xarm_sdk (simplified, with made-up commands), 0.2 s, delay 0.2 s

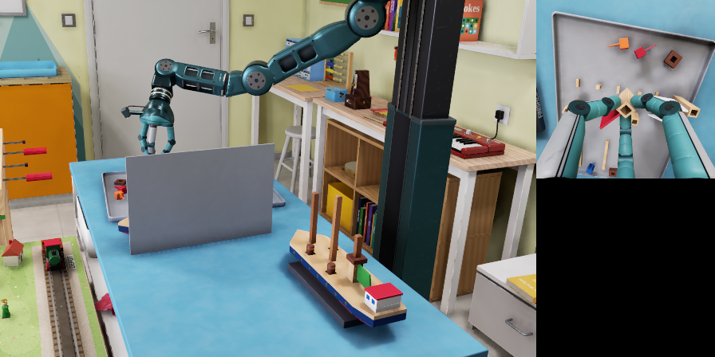R 662 -67 120, 13 6 -99, -25 -96 -9, 18, tips 0 -17 152, 15 9 152, -16 9 152. Base. Camera 690 1544 624, -21 -92 -34, -98 21 3
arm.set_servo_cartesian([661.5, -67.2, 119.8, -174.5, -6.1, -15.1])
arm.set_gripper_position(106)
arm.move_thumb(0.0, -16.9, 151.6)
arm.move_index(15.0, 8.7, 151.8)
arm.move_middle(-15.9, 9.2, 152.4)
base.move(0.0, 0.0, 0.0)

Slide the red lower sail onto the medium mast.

arm.set_servo_cartesian([661.3, -67.2, 147.3, -174.5, -6.1, -15.1])
arm.set_gripper_position(21)
arm.move_thumb(0.0, -7.8, 147.3)
arm.move_index(2.1, 1.3, 144.7)
arm.move_middle(-1.9, 0.7, 144.5)
